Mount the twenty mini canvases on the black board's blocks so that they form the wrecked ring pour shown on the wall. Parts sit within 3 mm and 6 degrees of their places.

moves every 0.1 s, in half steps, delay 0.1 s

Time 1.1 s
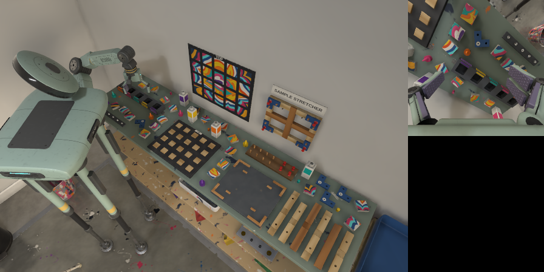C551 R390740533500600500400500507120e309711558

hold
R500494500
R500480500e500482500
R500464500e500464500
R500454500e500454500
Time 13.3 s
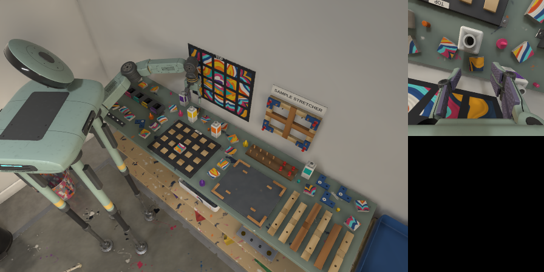C551 R471764539500600499409500542062e383718551

R503572508
R501560498
R501548498
R500530500
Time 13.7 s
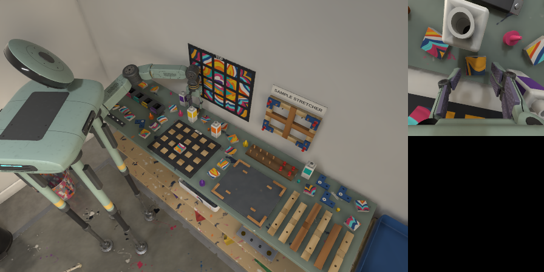C551 R471778541500600500409500541062e382725553

R500514500
R500504500
hold
hold
R500508500
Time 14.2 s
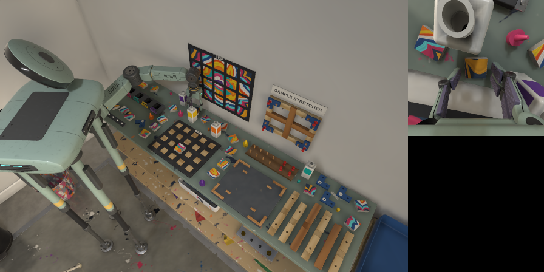C551 R471781541500600500409500541062e382727554

R499518502
R497522501
R500520500
R500514500
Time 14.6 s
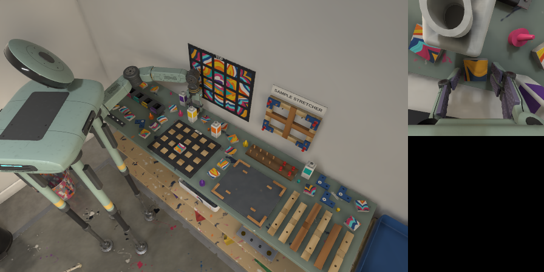C551 R471785541500600500409500541062e382729555

R500510500500500500480
R500506500
R500504500
hold
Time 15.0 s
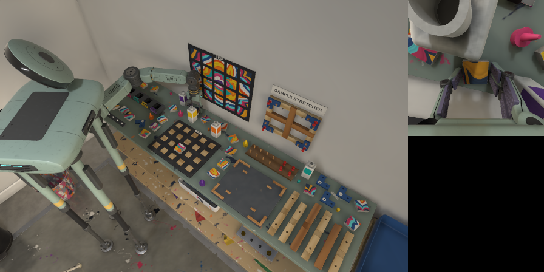C551 R471787541500600500409500541055e382730555

hold
hold
hold
R500500500500500500492
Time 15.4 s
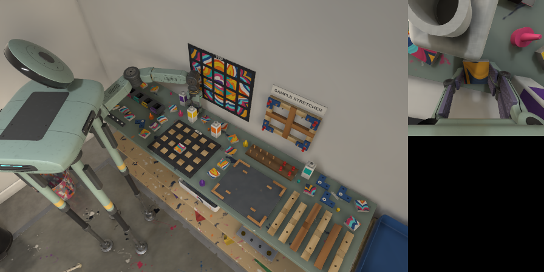C551 R471787541500600500409500541049e382730555

hold
hold
R500488500
R500474500
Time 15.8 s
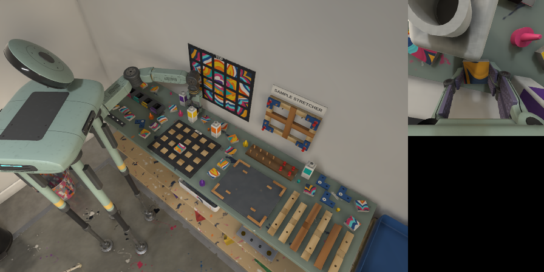C551 R471786541500600500409500541049e382729555

R500446500
R500426500
R496414498500496500500
R490414494500488500500
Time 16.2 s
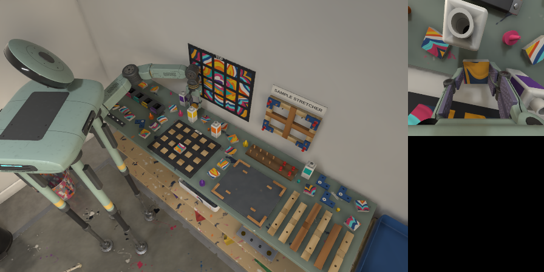C551 R471774541500600500409500541049e382725554

R467428485500476500500
R442448472500468500500
R421474461499464502500
R410492450499462502500e428470529
